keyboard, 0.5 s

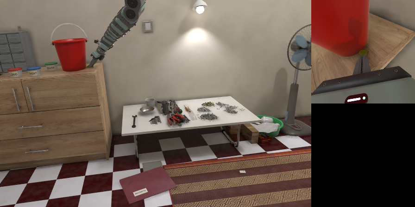R -516 320 1809, -64 71 28, 40 0 91, 2. Base. Camera 1065, -2 34 94, 100 6 0

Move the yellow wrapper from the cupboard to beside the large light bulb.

> d27 w2 x1
